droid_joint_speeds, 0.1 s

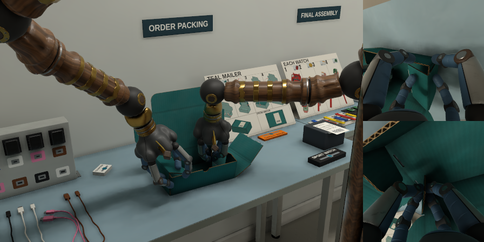R joints 36 28 -85 86 9 -86 35, 648 -87 44, 28 -18 -94, 94 27 23, 1, tips 0 -9 177, 11 3 178, 0 12 178, -10 0 176. L joints 47 72 -130 97 80 -33 1, 560 118 74, 0 -42 -91, -63 70 -33, 55, tips 0 38 178, 38 1 178, 1 -37 178, -41 5 179. Torso joints 572. Base. Camera -293 558 590, 82 -46 -34, -50 -87 -4

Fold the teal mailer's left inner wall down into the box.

[0.00, 0.00, 0.00, 0.00, 0.00, 0.00, 0.00, 1.00, 0.000, 0.000, 0.000, 0.000, 0.000, 0.000, 0.000, 0.000, 0.000, 0.000, 0.000, 0.000, 0.26, -0.21, 0.22, -0.20, 0.72, -0.14, -0.93, 0.61, 0.000, -0.010, -0.006, -0.040, -0.001, -0.010, 0.002, -0.023, 0.007, -0.010, -0.015, 0.001, 0.000, 0.000, 0.000, 0.00]
